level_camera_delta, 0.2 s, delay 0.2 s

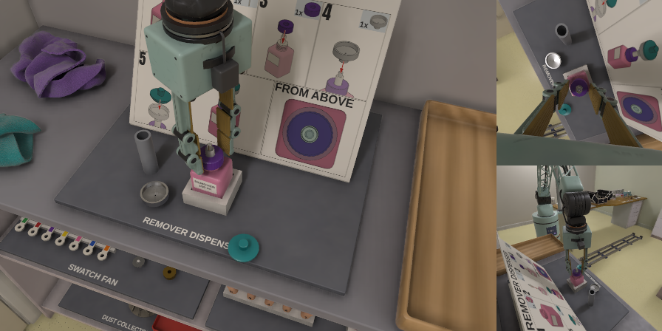R -59 532 484, 0 100 0, 74 -1 67, 55. Camera 668, 1 76 65, 100 -1 0

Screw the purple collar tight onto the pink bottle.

R500500500500493500483
